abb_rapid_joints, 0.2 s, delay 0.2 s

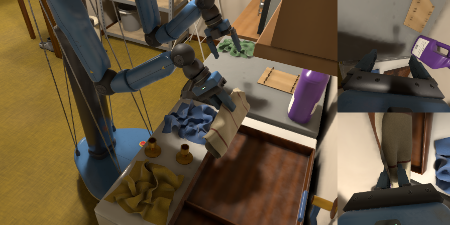R joints -11 12 114 -8 -78 -81, 628 -141 1013, 75 0 -67, -67 0 -75, 23. L joints -4 7 132 -2 -107 -82, 514 191 1021, 53 0 -85, 85 9 53, 90. Torso joints 689. Base. Camera 770 -835 1610, -34 66 -67, 89 46 0
T_ROB_R: MoveAbsJ [-11.0,11.7,114.4,-8.1,-78.4,-80.7], vmax, fine, tool0;
T_ROB_R: g_MoveTo 23.3;
T_ROB_L: MoveAbsJ [-4.3,6.7,132.0,-2.2,-106.9,-82.0], vmax, fine, tool0;
T_ROB_L: g_MoveTo 89.9;
Set_torso [688.7];
Set_base [0.0,0.0,0.0];

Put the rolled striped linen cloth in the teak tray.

T_ROB_R: MoveAbsJ [-6.3,15.8,108.0,-4.8,-75.6,-84.4], vmax, fine, tool0;
T_ROB_R: g_MoveTo 15.4;
T_ROB_L: MoveAbsJ [-4.3,6.6,132.0,-2.2,-106.9,-82.0], vmax, fine, tool0;
